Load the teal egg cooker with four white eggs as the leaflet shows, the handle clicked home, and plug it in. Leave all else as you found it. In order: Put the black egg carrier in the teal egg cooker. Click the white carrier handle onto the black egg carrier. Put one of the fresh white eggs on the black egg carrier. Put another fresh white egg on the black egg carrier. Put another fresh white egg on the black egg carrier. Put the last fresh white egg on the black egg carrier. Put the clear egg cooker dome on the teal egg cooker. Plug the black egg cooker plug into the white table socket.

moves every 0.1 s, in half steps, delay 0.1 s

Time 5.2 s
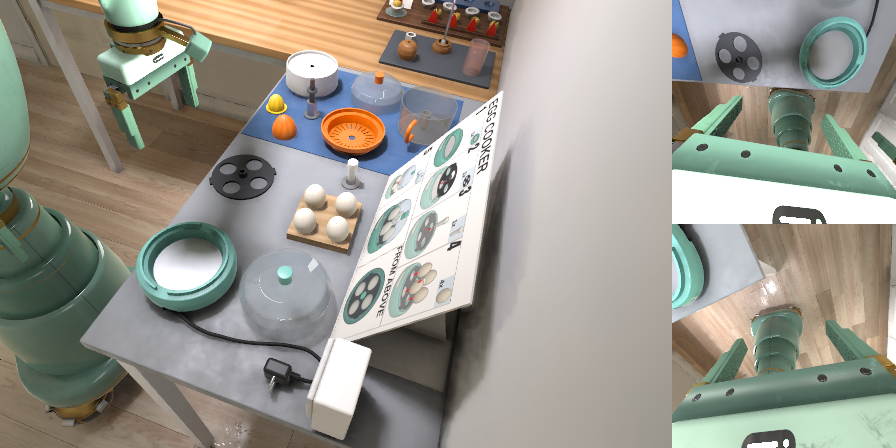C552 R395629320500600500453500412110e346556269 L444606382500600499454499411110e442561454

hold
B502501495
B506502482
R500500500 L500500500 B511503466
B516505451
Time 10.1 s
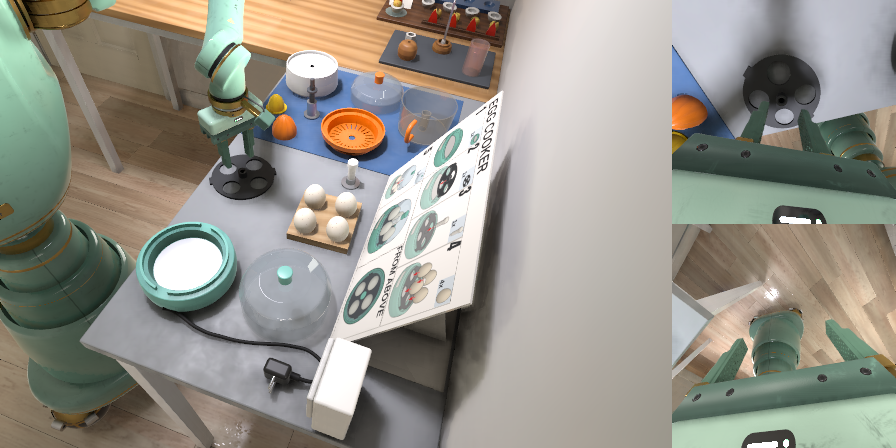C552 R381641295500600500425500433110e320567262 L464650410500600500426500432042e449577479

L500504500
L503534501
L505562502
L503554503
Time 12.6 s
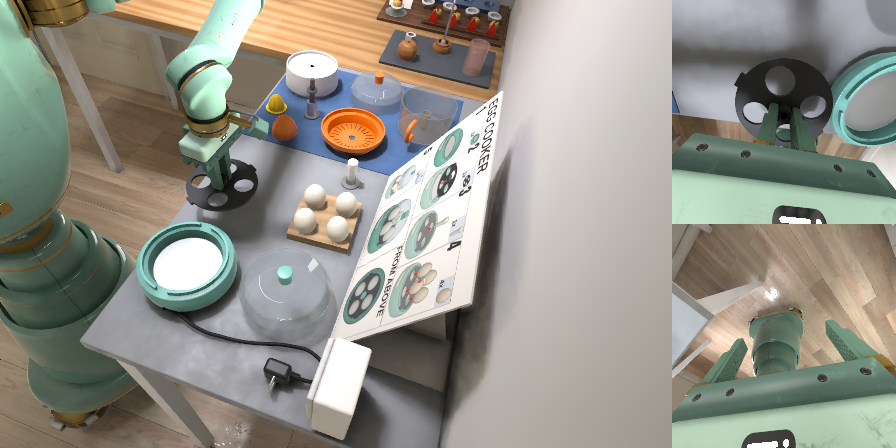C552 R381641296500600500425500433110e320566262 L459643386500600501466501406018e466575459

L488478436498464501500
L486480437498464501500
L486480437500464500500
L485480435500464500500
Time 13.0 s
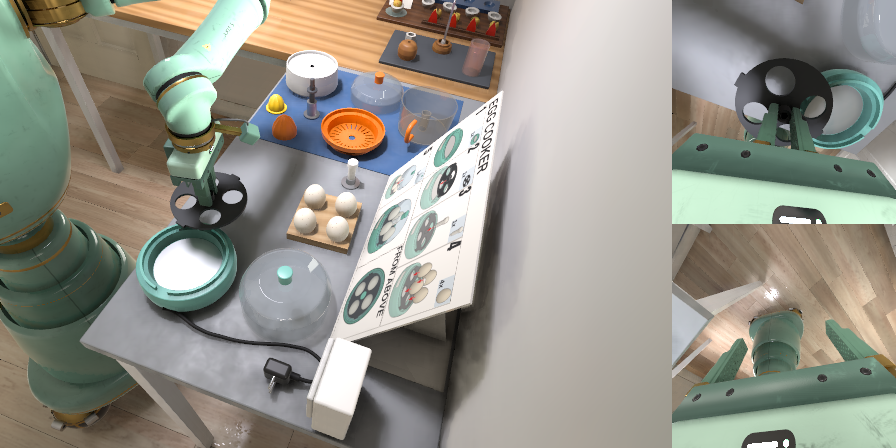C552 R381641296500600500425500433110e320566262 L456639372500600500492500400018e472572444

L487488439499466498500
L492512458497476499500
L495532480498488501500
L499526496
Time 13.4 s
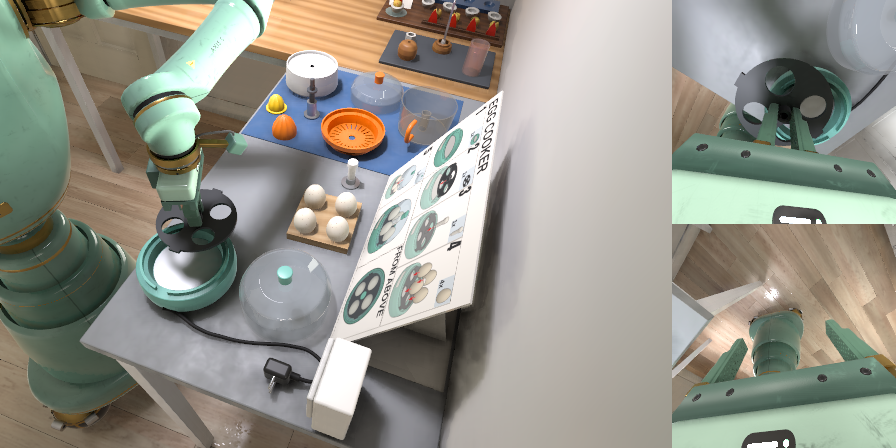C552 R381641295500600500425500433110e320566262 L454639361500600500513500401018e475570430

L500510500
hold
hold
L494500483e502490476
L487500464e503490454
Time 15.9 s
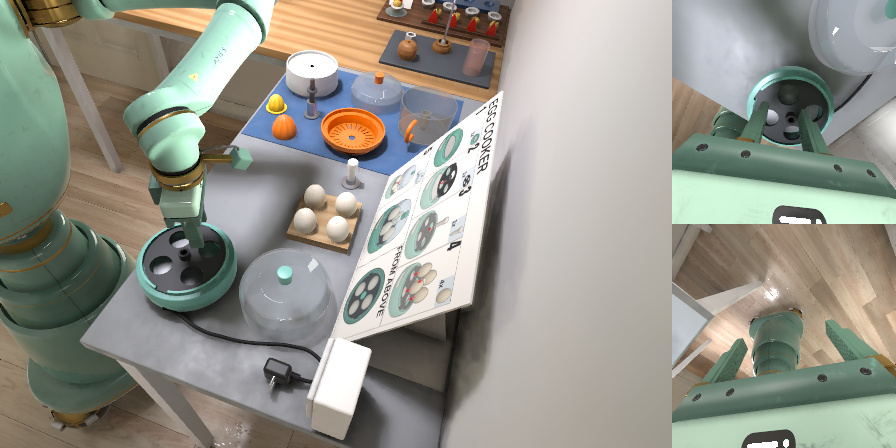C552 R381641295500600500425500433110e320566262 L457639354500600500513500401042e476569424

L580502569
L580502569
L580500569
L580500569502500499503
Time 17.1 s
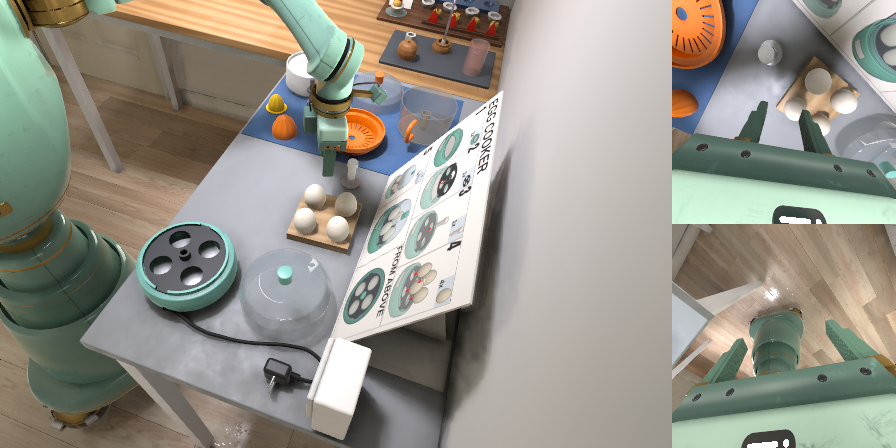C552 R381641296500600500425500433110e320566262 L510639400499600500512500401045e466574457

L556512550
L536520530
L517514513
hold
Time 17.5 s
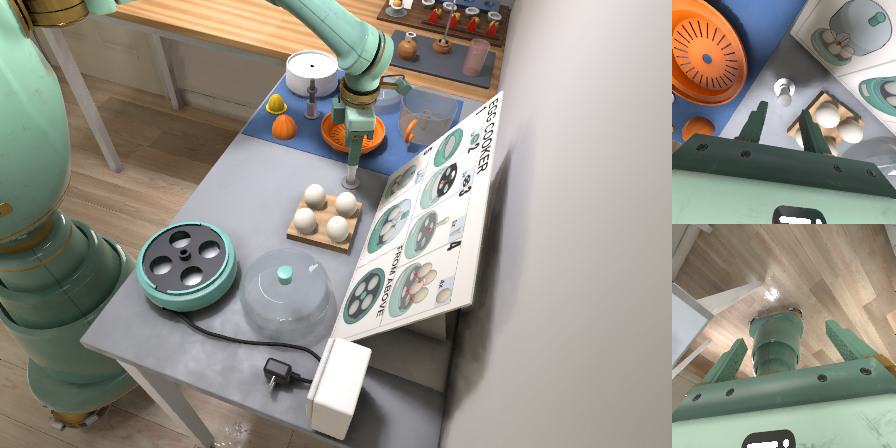C552 R381641296500600500425500433110e320566262 L521642409500600500512500401045e467575457

hold
hold
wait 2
L499498498
hold
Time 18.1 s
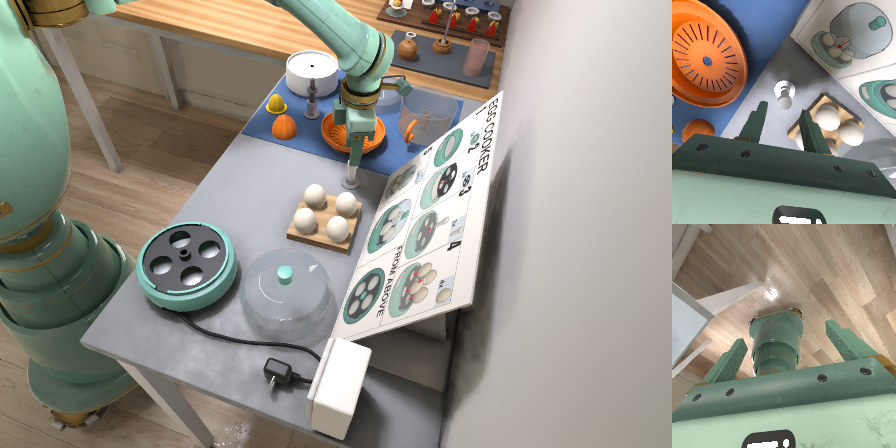C552 R381641296500600500425500433110e320566262 L521642409500600500513500401045e467575457

hold
hold
L503526501
L507550502e509504484
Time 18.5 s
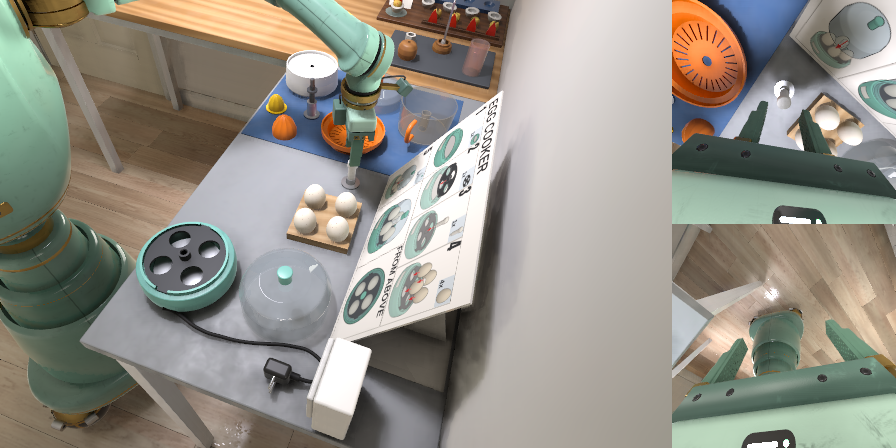C552 R381641296500600500425500433110e320566262 L521642409500600500513500401045e467575457

L507546502
L503526501
L499512503
L499504503
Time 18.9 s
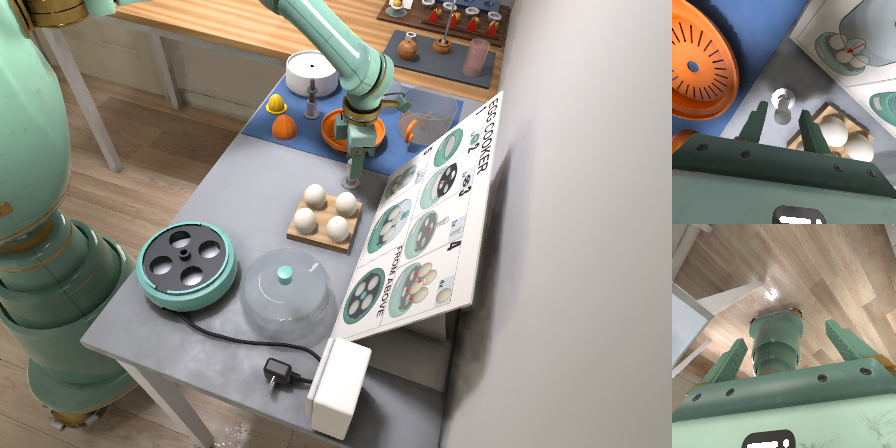C552 R381641295500600500425500433110e320566262 L522651409500600500513500401045e468576454

hold
L498500501500500500460
L498498501500500500460
L500498500500500500470
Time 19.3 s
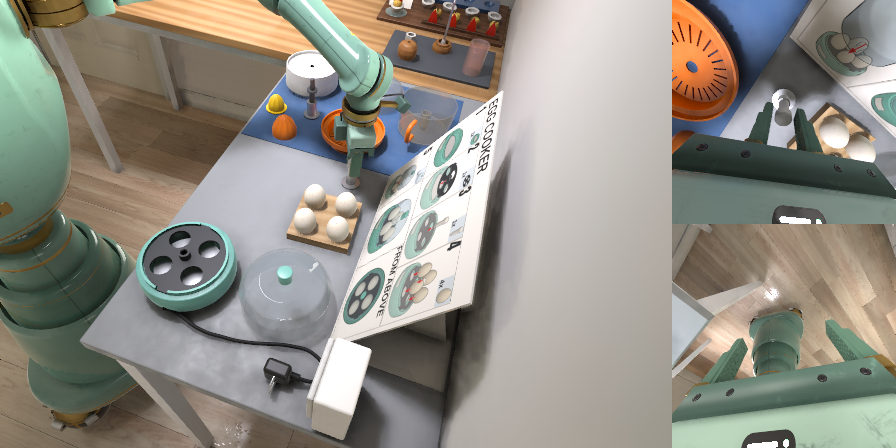C552 R381641296500600500425500433110e320566262 L522651409500600500513500401021e468576454

L500500500
hold
hold
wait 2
L498470501
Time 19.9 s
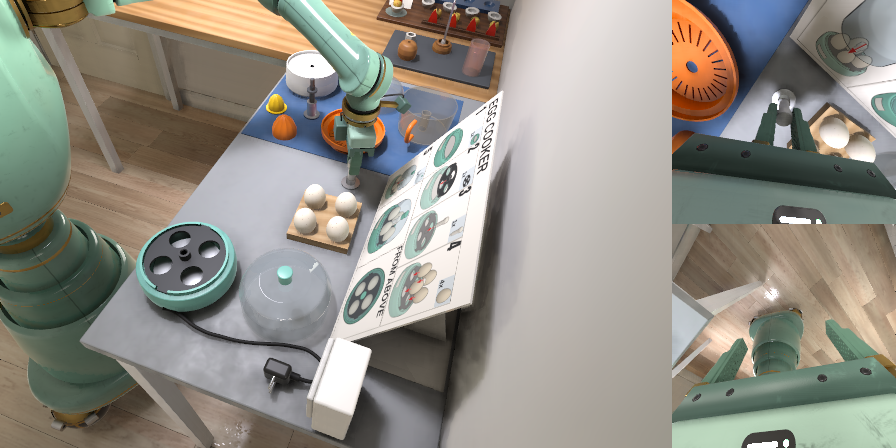C552 R381641296500600500425500433110e320566262 L522651409500600500513500401020e468576454

L495440498
L481420483
L463420467
L439440447
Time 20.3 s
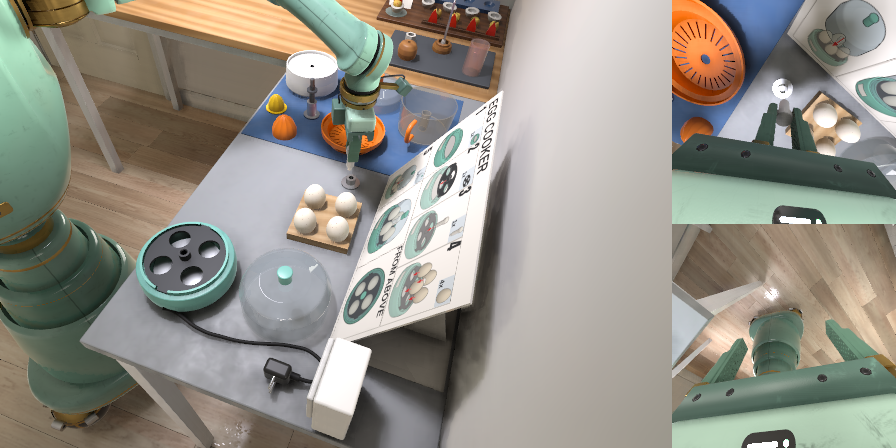C552 R381641296500600500425500433110e320566262 L520638407501600500513500401020e467574456

L423470432
L414486426
L413492427
L412494425
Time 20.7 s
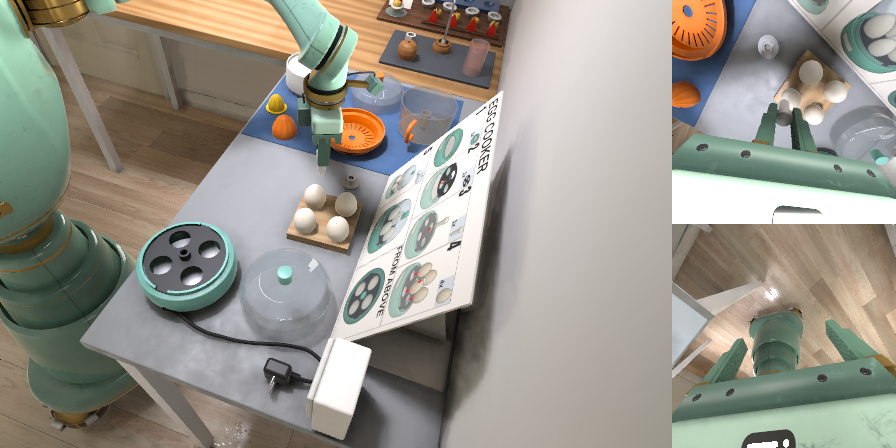C552 R381641295500600500425500433110e320566262 L504632393501600501512501401020e467573457

L412494425e517486464
L412494425e518482460
L412492425
L413494427
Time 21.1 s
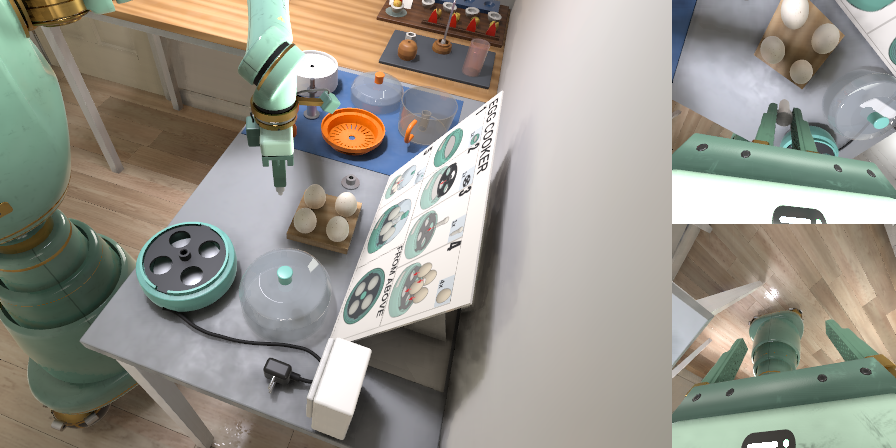C552 R381641296500600500425500433110e320566262 L485631378501600501513501401020e470570450

L412494425498500501500
L414494426
L414492426
L415492428
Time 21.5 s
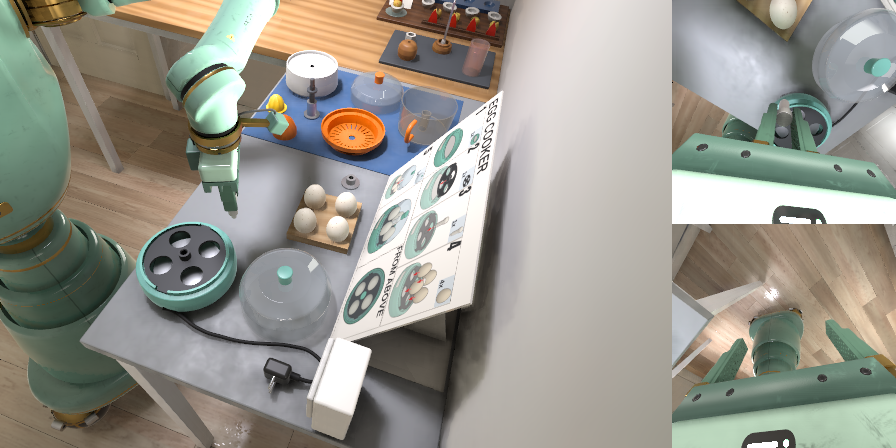C552 R381641296500600500425500433110e320566262 L467630362501600501513501401020e474567436

L418496431
L436506446
L458516466
L480514486
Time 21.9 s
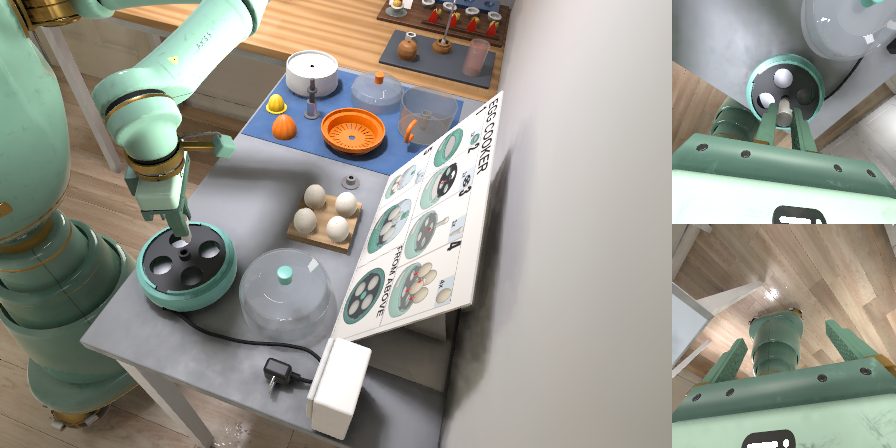C552 R381641295500600500425500433110e320566262 L452630350501600501513501401020e475564419

L492506496
hold
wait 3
L501500502
L501500504
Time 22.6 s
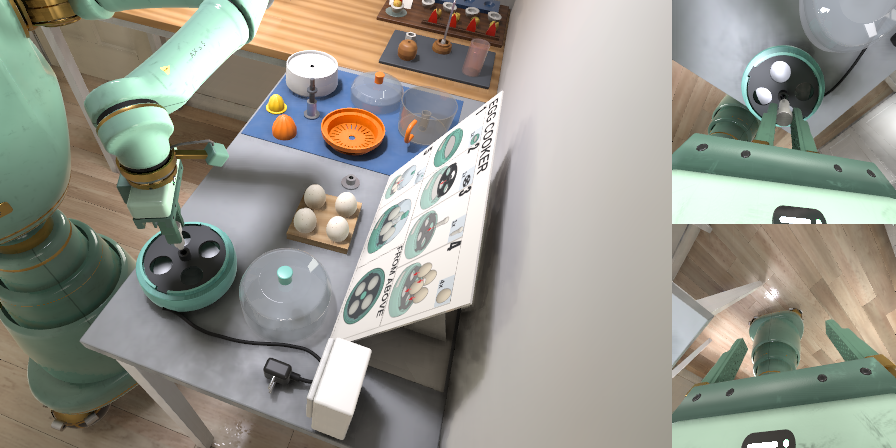C552 R381641295500600500425500433110e320566262 L450632348500600500513500401020e475565416

hold
hold
hold
L498510501
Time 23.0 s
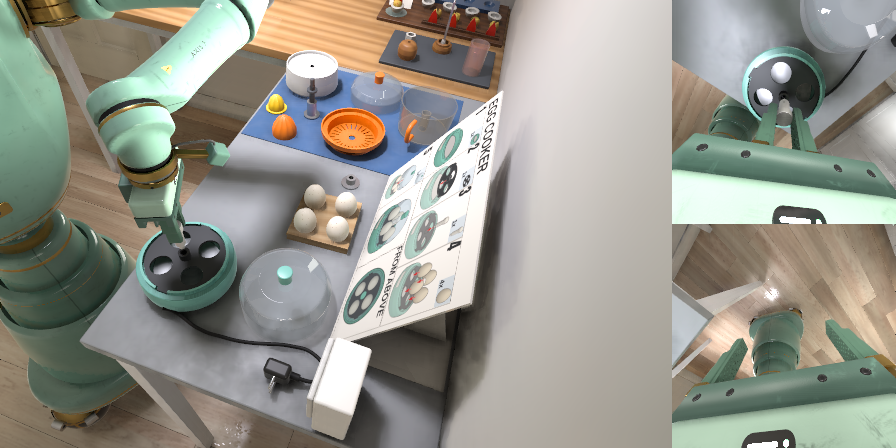C552 R381641295500600500425500433110e320566262 L451632349500600500513500401020e475565416

L496522499
L496528501
L498526501
L498524501
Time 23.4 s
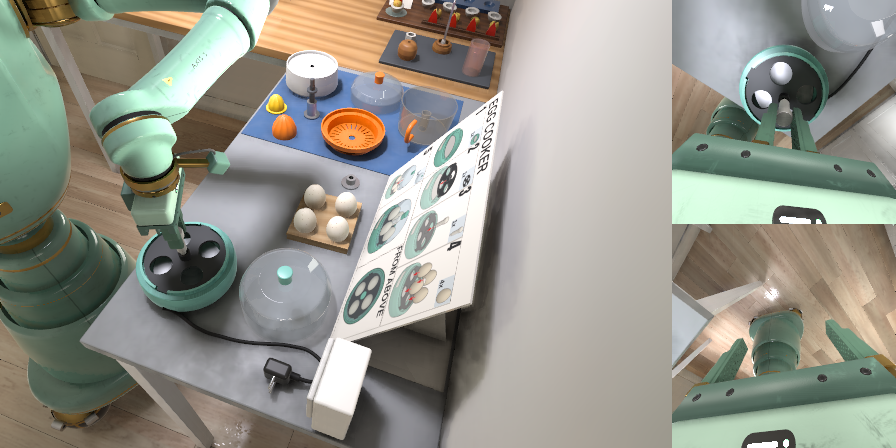C552 R381641295500600500425500433110e320566262 L450636349500600501513500401020e475567416

L498520501
L499514503
hold
hold
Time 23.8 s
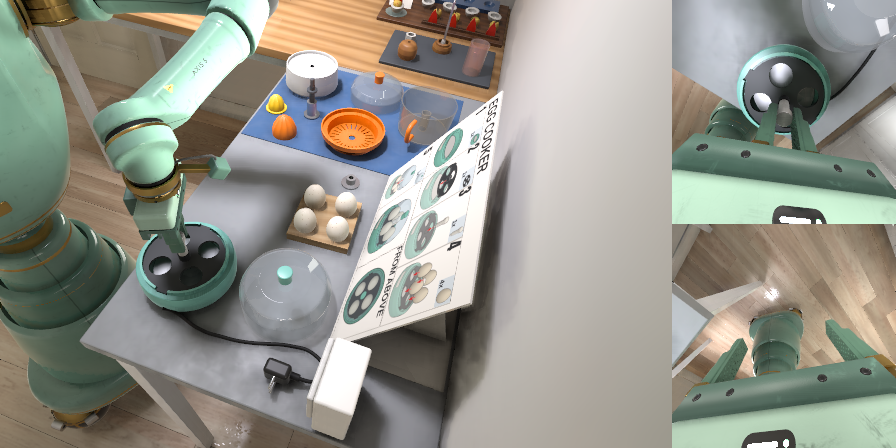C552 R381641296500600500425500433110e320566262 L450638349500600500513500401020e475569415

L499500503
L499490503
L500488500
hold
hold
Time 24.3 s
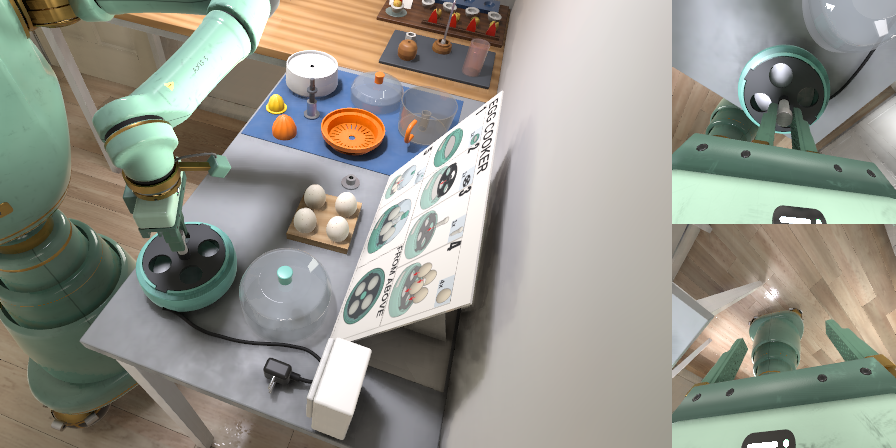C552 R381641295500600500425500433110e320566262 L450637349500600500513500401020e475568416

hold
L500502500
L498504501500500500526
L499504503
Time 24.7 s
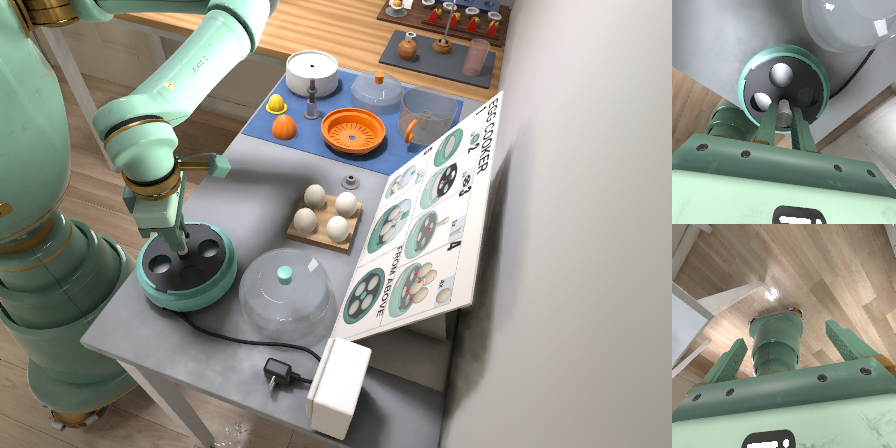C552 R381641295500600500425500433110e320566262 L450637349500600500513500401020e475568415

hold
hold
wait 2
L500472500
L505446502500498500500
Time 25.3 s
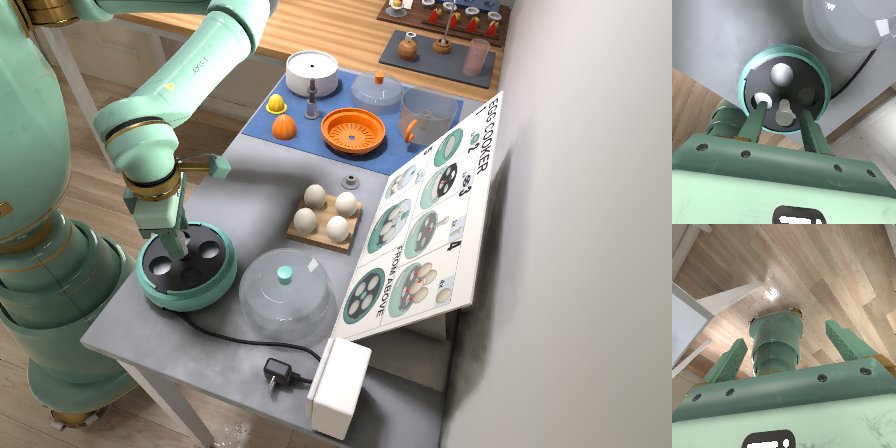C552 R381641295500600500425500433110e320566262 L450638349500600500513500401046e475568416

L529440515500494500500
L556452531500488500504
L577484543500486500500
L585514548500484500500
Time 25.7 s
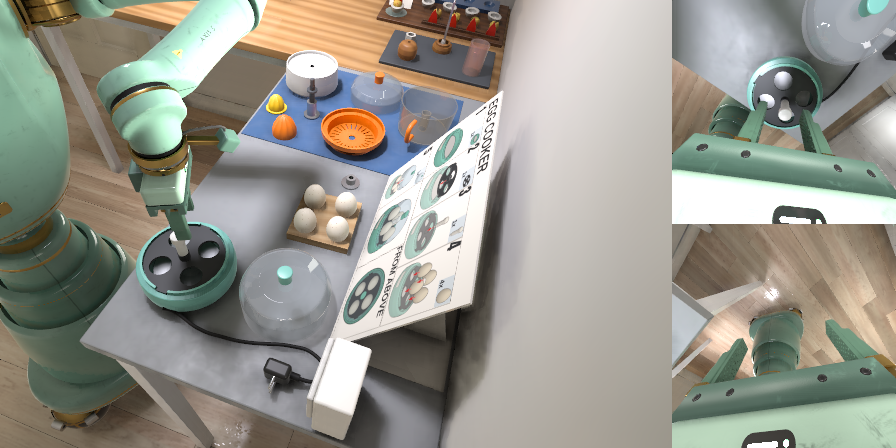C552 R381641295500600500425500433110e320566262 L456627352500600500517500401050e475563422

L588530549500482500500
L590532551502482499504
L590532551502482499500
L590530549500482500500
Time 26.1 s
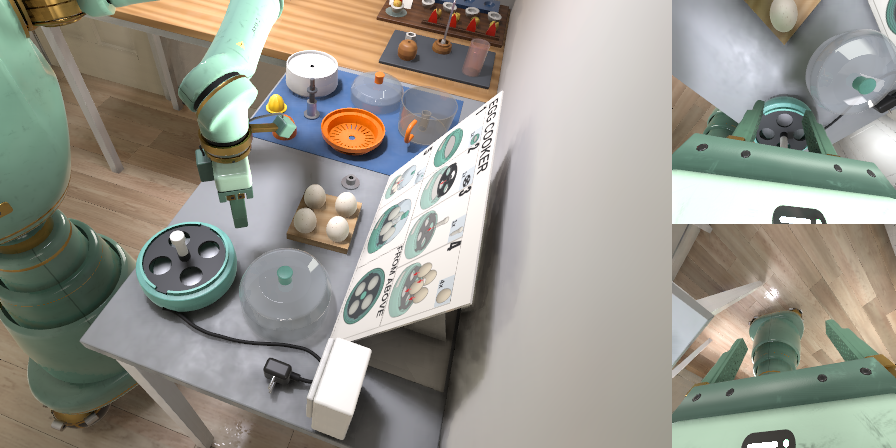C552 R381641295500600500425500433110e320566262 L475631362499600500529500404054e474568435

L590530549499482498500
L585532548499482498503
L564534537499486498500
L538532523501492497500
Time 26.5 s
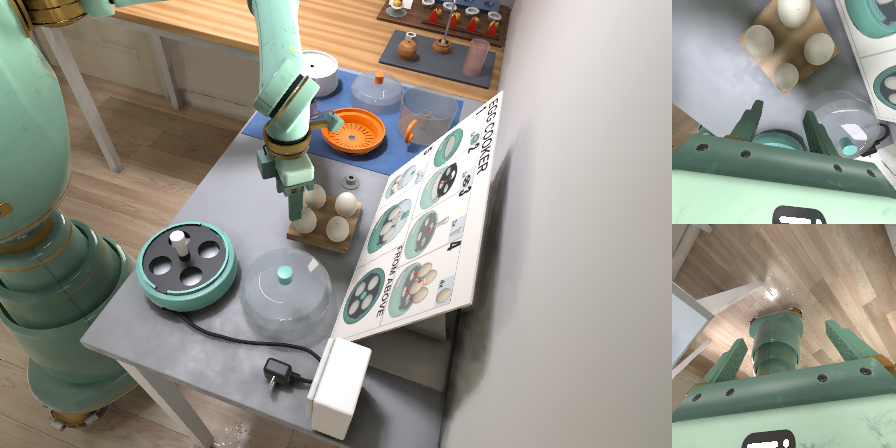C552 R381641296500600500425500433110e320566262 L494638372499600500542500409057e473572441

L516520509
L505506502
hold
hold
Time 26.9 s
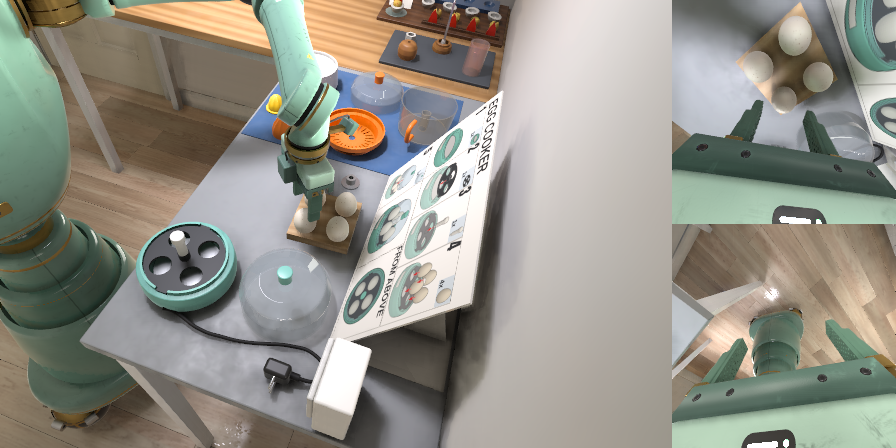C552 R381641295500600500425500433110e320566262 L499643375500600500545500411057e473573442

hold
hold
L497498499
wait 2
L499500498
hold
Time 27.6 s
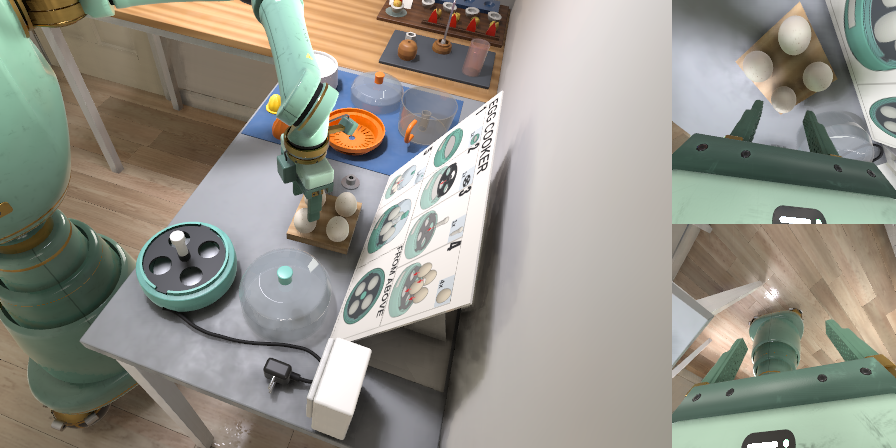C552 R381641296500600500425500433110e320566262 L499643375500600500545500411057e473573442

hold
L498514501
L496532501
L499550503
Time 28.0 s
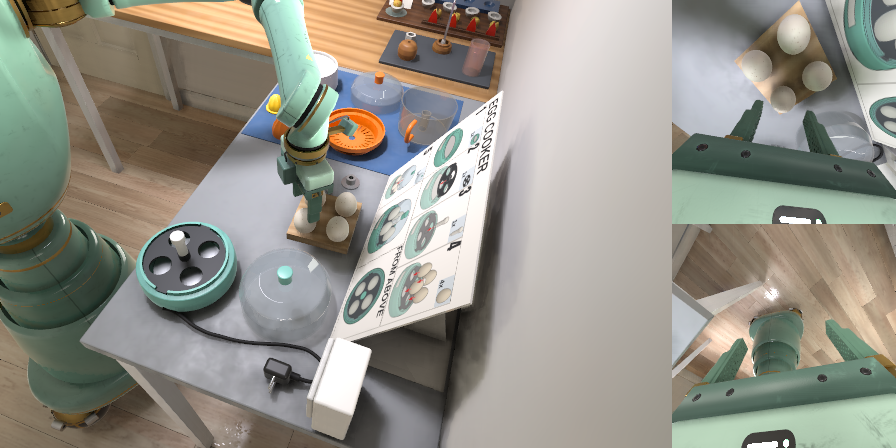C552 R381641296500600500425500433110e320566262 L499644375500600500545500411057e473574441

L499554503
L498544501
L498528501
L500512500
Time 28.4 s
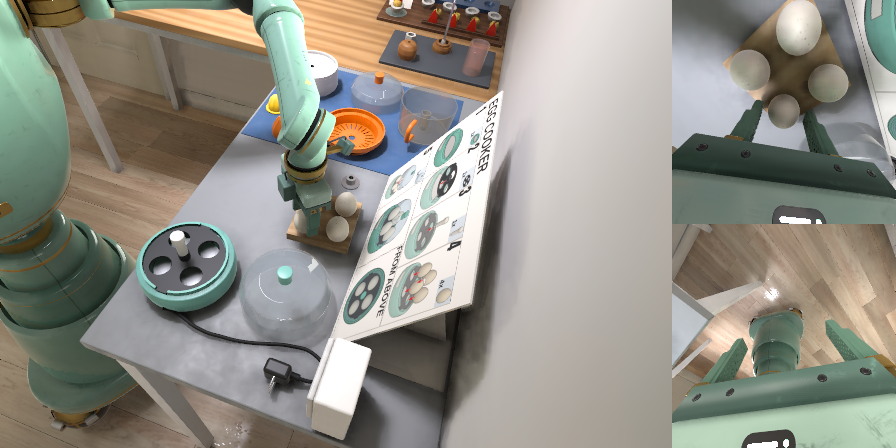C552 R381641296500600500425500433110e320566262 L499655375500600500545500411057e473577439

hold
hold
L498498501498500501483
hold
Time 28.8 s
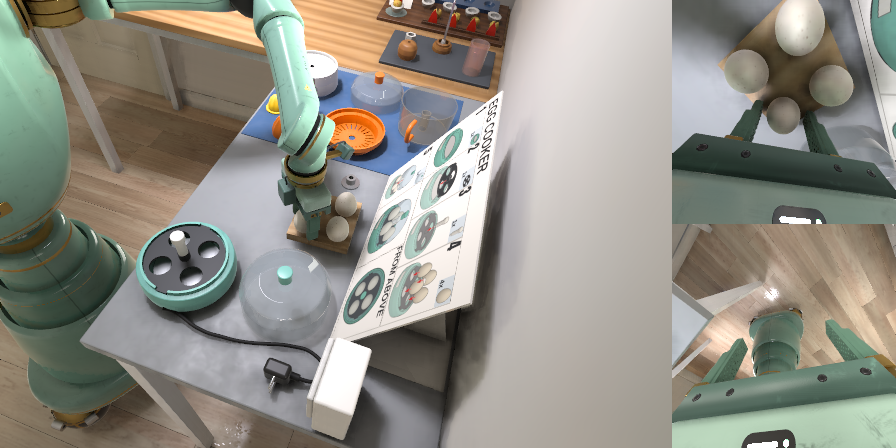C552 R381641295500600500425500433110e320566262 L499656375500600500545500411057e473578439

L498500501
hold
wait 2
L498474501e501484502
L494448496
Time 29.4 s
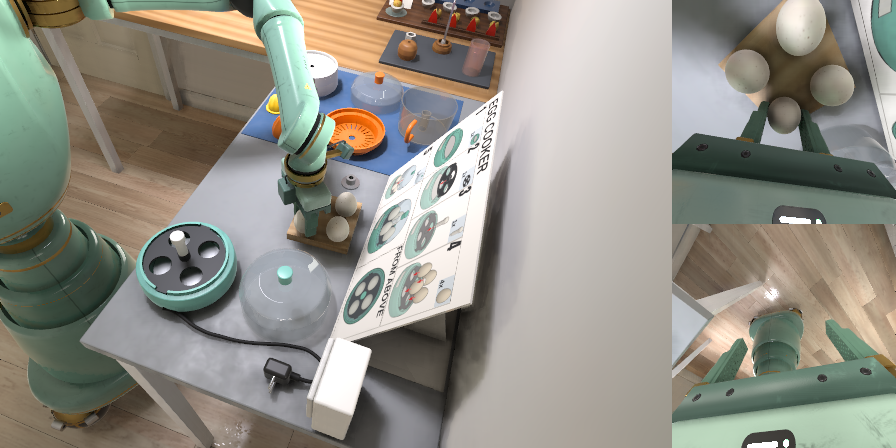C552 R381641296500600500425500433110e320566262 L499656375500600500545500411042e473578440

L472432482500506500500
L447434470500510500500
L426452458500514500500
L413472452500516500500
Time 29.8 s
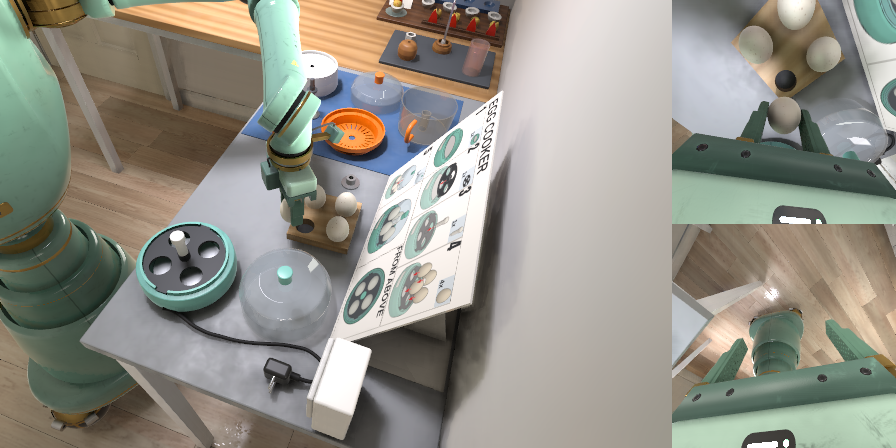C552 R381641296500600500425500433110e320566262 L491643371500600499541499409042e473573440

L408482450501518502500
L408482450501518502500
L407480448501518502500
L413484452500516500500
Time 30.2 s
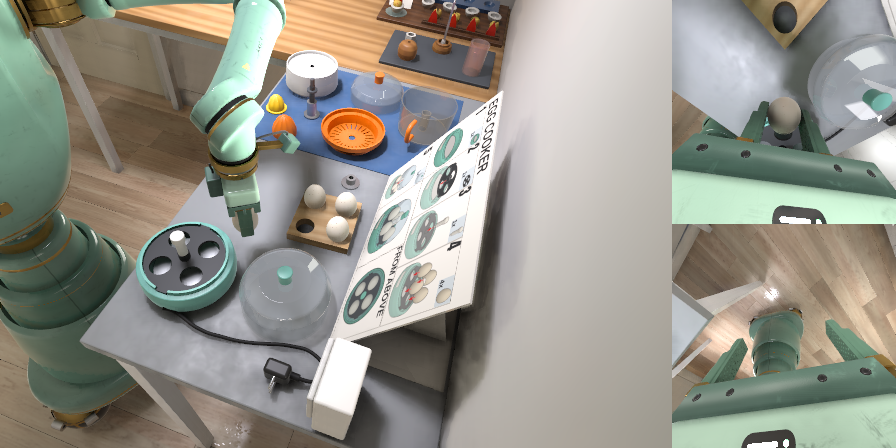C552 R381641296500600500425500433110e320566262 L472639360500600500528500404042e475571433

L432498465500512500500
L456510477498508501500
L480510490
hold
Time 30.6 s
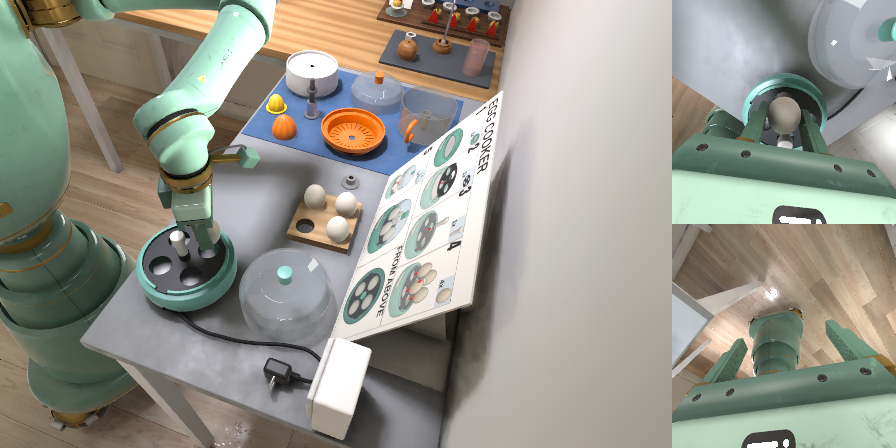C552 R381641295500600500425500433110e320566262 L459639353500600500520500402042e476569424

hold
L500500500
L500502500
L500518500
L500534500
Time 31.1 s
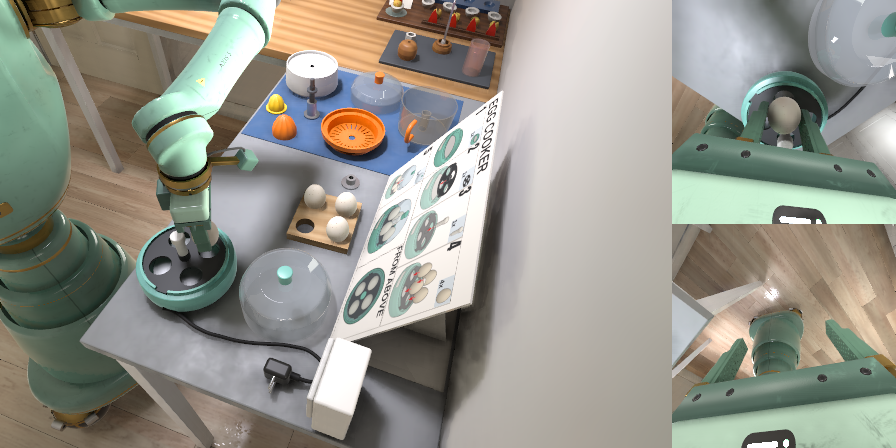C552 R381641295500600500425500433110e320566262 L459640353500600499520500402042e476570423

L500536500
L500526500500500500512
L498514501
hold
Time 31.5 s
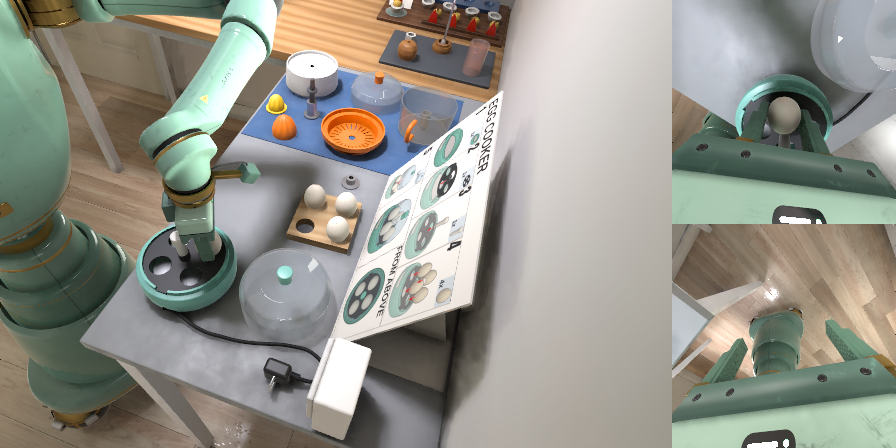C552 R381641295500600500425500433110e320566262 L459646353500600500521500402054e476573422

hold
hold
hold
L501476502
L501450502
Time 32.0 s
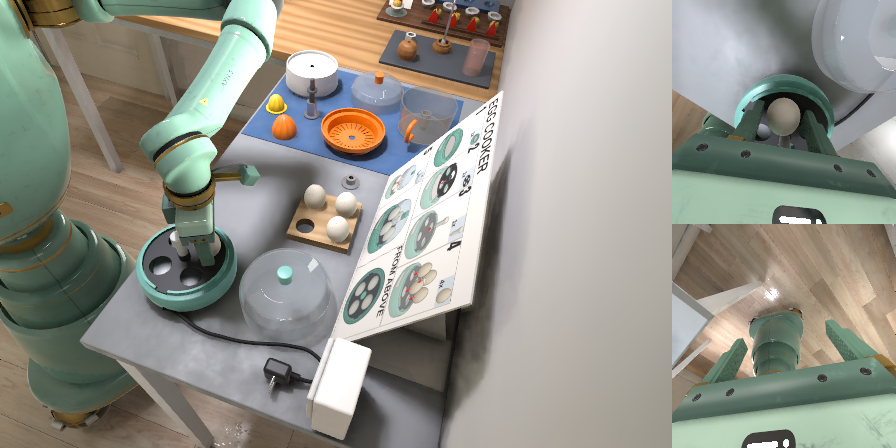C552 R381641295500600500425500433110e320566262 L459647353500600500521500402054e476574422

L510428509
L524422519
L545444537
L562474554
